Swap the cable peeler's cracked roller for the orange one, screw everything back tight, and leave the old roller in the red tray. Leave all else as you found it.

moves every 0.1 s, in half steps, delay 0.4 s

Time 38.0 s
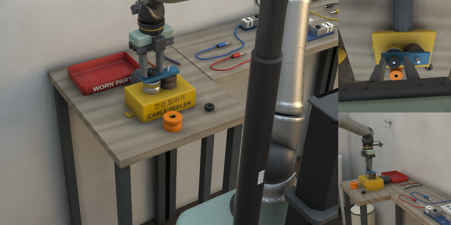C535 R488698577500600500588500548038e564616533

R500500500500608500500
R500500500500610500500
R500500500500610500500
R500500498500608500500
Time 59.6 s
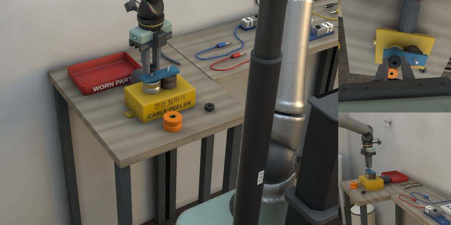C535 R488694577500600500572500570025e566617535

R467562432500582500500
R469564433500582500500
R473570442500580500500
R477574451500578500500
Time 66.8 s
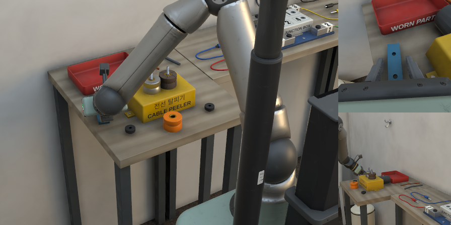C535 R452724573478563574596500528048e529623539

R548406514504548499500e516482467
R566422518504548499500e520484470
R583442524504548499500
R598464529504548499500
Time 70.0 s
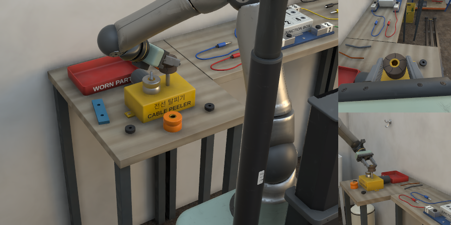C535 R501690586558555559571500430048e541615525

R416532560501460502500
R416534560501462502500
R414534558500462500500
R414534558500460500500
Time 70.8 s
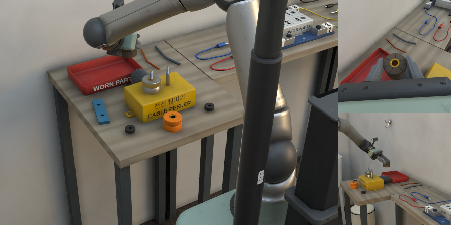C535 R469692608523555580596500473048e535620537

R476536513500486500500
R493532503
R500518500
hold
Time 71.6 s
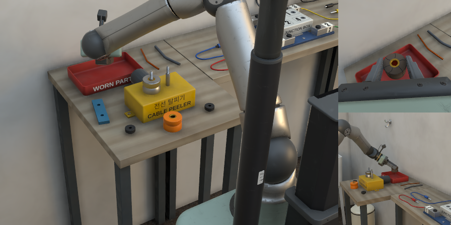C535 R452705620498555583600500502048e530630550

R500526498
R499550496
R499554498
R500542498
R500530500
R500518500
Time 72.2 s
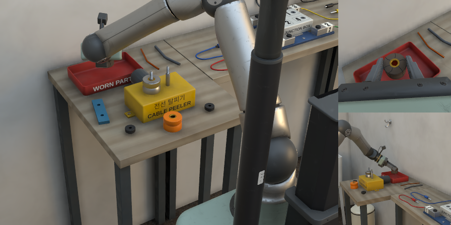C535 R452709619498555583600500502048e530630551

R500510500
R500504500500500500518
hold
hold
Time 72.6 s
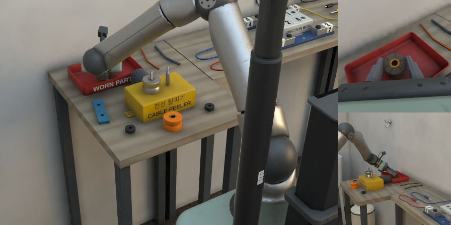C535 R452718619498555583600500502048e526634554

hold
hold
hold
R500476500e511492496
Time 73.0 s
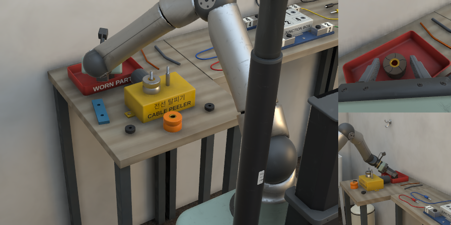C535 R452719619498555583600500502066e526635554

R500448498e520480486
R509422490498504500500e523466471
R517410479496510501500e529458457
R532416460496512501500
R546432443496510499506
R556452427496510499500
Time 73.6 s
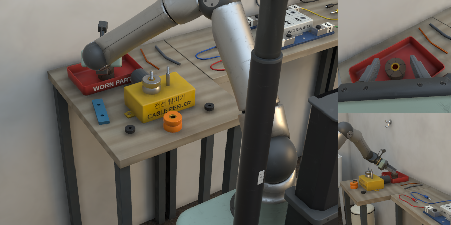C535 R453711619499555583600500502066e528633553

R562472420496512501500
R565486417496512501500
R567494417496512499500
R567496415494510499500
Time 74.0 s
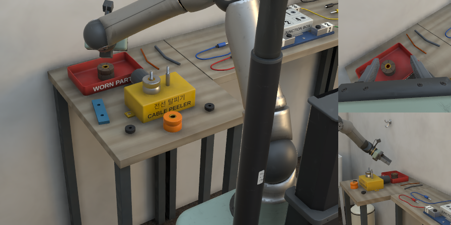C535 R461694608505558581600500494072e535622541

R567498415494512501500
R568496413496512501500
R566498413496512501500
R566502413494512501500e528500373
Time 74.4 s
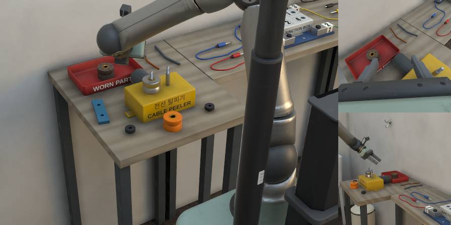C535 R475691590511560579599500486072e543613522

R565512417494512501500
R559532426496510501500
R548552437496510501500
R530560462496510499500
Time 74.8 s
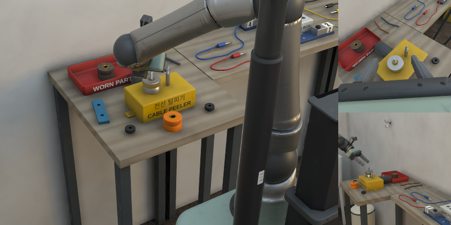C535 R491690568518563575597501477072e552609489

R514556483496508499500
R505544495
R500530498
R500514500
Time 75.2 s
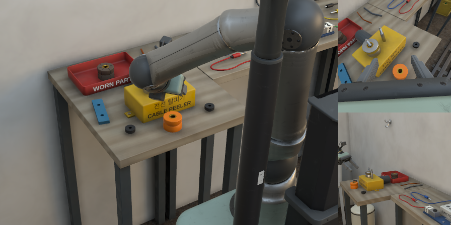C535 R501698556522565573595501470072e555611478

R500504500
hold
hold
R505524514
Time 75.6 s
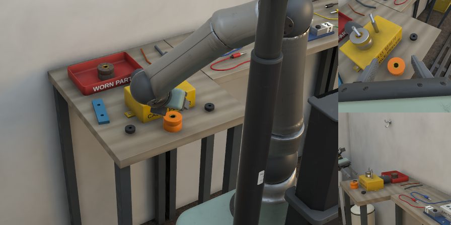C535 R502707554524566571595500468072e552609487

R509548523
R506556518
R503548505
R500534500e483508572
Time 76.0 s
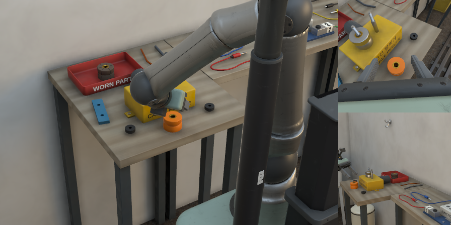C535 R502707555524566571595500468072e552609487

R499518498e490506541
Re496502516
hold
hold
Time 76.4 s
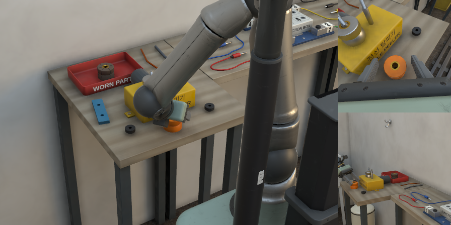C535 R504719558524566571595500468072e547610507

R500500500500500500460
R500500500500500500460
R500500500500500500460
R500500500500500500490
R502500500500500500490
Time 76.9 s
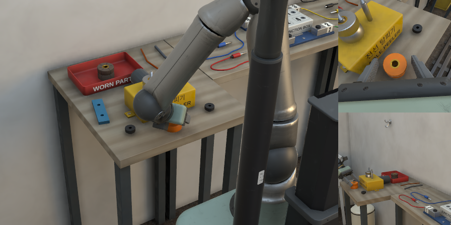C535 R503720557524566571595500468072e546611512

R502500500500500500490
hold
hold
hold
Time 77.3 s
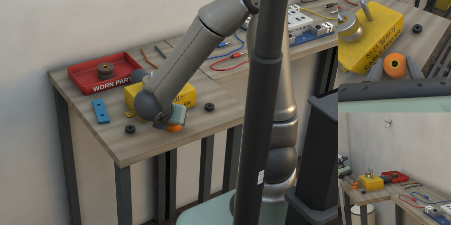C535 R503720557524566571595500468049e546611512

hold
R500488500
R500468502500502500500
R501436504500512500500
R502410511500522500500
R498404524500524500500
R497408540500526500500
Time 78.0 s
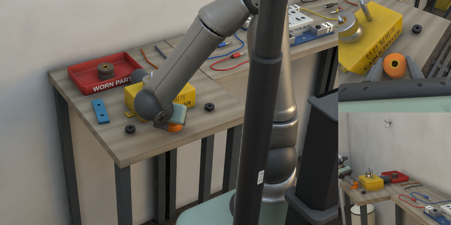C535 R504719558524566571595500468049e547610510

R497418557500526500500
R494430568502526499500
R491446580502526499500
R491462582500524500500
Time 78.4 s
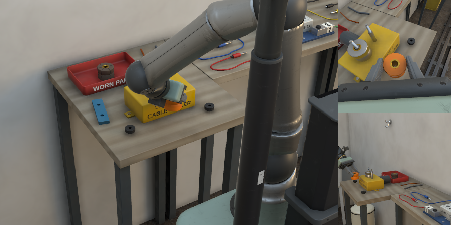C535 R504702560533566567590500456049e551609491

R493484566500520500500
R495504548502514499500
R496518526502508499500
R499522506e497508528
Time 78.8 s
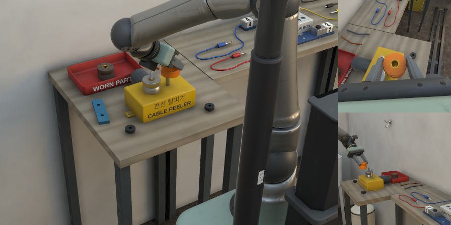C535 R502686575546566559579500438049e549609505

R500514498e501504513
hold
R500500500
hold
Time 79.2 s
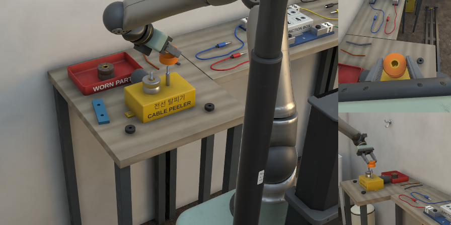C535 R501686586553566553571500429049e547613523

R500502500
R498518500
R498534500
R500534500
R500528500
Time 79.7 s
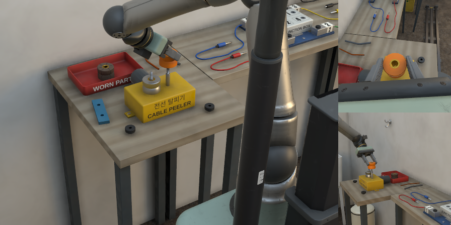C535 R501688586553566553571500429049e547613524

R500524500
R500520500
R500512500
hold
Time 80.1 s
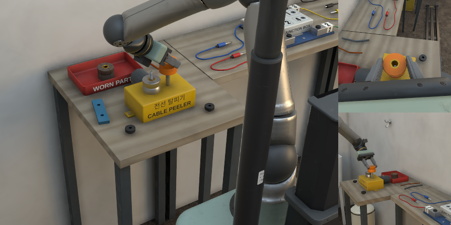C535 R501694586553566553571500429049e546614527

hold
hold
R500520500
R500538500
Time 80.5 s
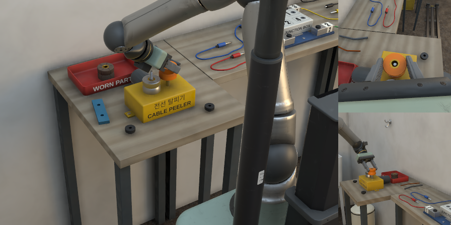C535 R501698586553566553571500429049e545615530

R498536500
R500520500
R500510500
R500506500500500500515
hold
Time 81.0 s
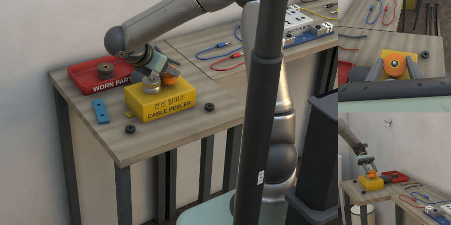C535 R501702586553566553571500429049e544616532

hold
hold
hold
hold
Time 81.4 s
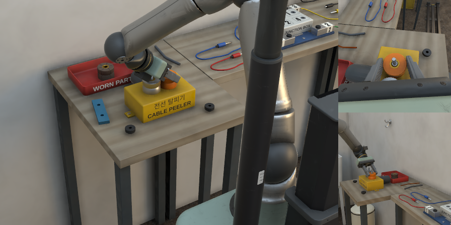C535 R501705586553566553571500429063e543617534

R500470500
R494442499500496500500
R470434489500478500500e517480453
R441440482500460500490
R418458472502452499500
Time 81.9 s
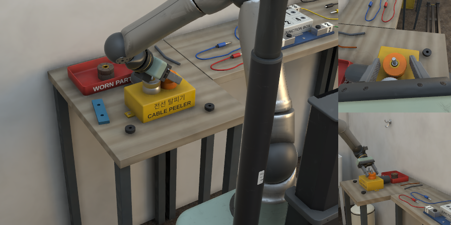C535 R501705586553566553571500429064e543617534

R401480468502450499500
R395496467502448499500
R398506463502448500500
R402524464502450500500e479510526
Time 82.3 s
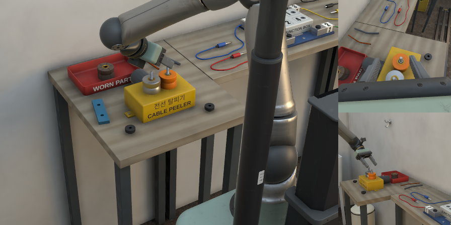C535 R492691583541566563584500445054e546613524

R409544468502450500500e477516538
R426564474502450500500e479518536
R445576479502452500500e481518535
R466574488501460502500e489514530
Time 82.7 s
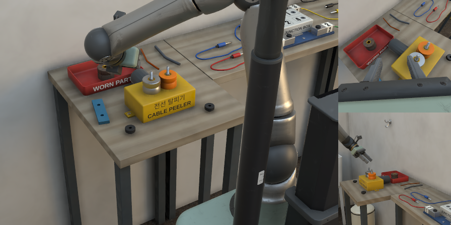C535 R469690575514564575598500482054e543613523

R483562494501470502500
R495544497500484500500
R498530500
R500516500
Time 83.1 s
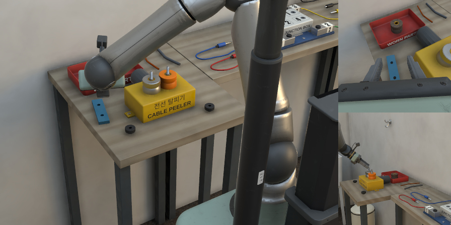C535 R454705570486563576598500518054e538617531

hold
hold
hold
R497520514500498500500
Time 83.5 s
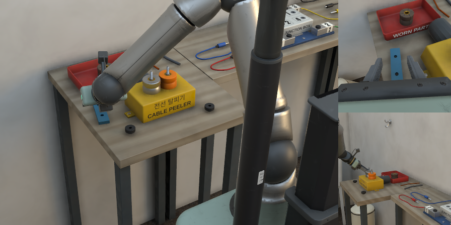C535 R453714569478563575596500528054e535620536

R494538525
R495544519
R499536504
R500526500
R500514500
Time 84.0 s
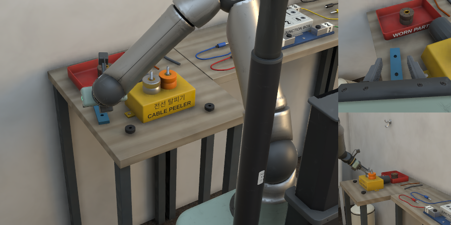C535 R453715570478563575596500528054e534621538

hold
R500502500
R500502500500500500460
R500500500500500500460
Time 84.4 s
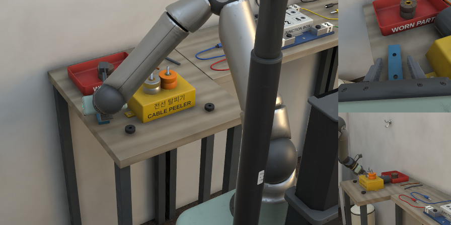C535 R452723573478563575596500529054e530625543

R500500500500500500460
R500500500500500500471
hold
hold
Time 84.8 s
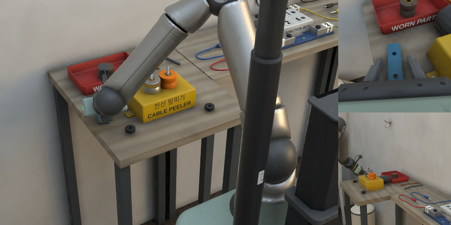C535 R452724573478563575596500529054e530626544

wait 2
R500486500e511496498
R502468500500504500500
R517440506500526500500
R533418510500550500500
R551416512500560500500
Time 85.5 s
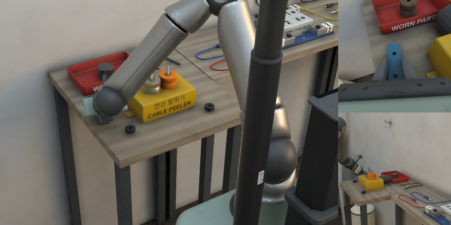C535 R452724573478563574596500529029e530626544

R567422514502562500500e512482474
R578430519502562500500
R582436519500562500500
R582438517500562498500
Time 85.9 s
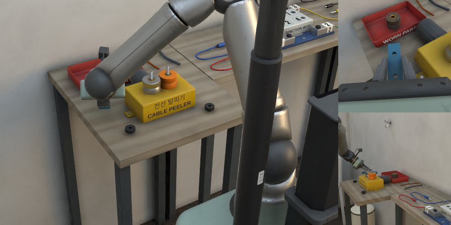C535 R457710574497563577600500504029e533622538

R584438518500562498500
R584444518500562500500
R583454516502560500500
R565490511500552498500e503510523
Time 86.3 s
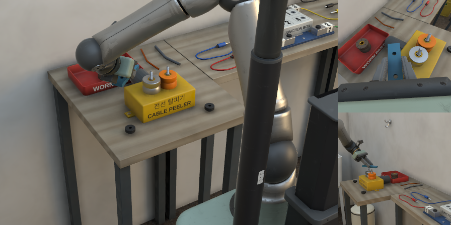C535 R474696578532563571591500459029e536618533

R542526506500542498500
R520538503500524498500
R504528499
R500514498
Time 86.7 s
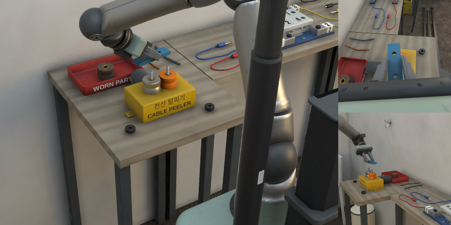C535 R492685581559563550564501423029e539617530

hold
hold
hold
R500506500
